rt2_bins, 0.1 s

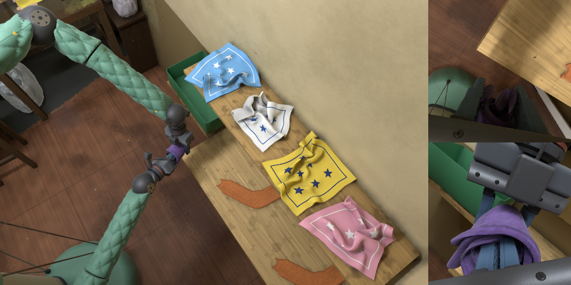R 775 107 925, 91 36 -21, 40 -61 68, 4. L 795 111 899, -8 -22 -97, 40 -90 17, 41. Base. Camera 624 -423 2079, 23 37 -90, 83 -55 -2

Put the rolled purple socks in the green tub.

0 128 128 128 128 128 128 254 128 128 128 128 128 128 169 128 128 128
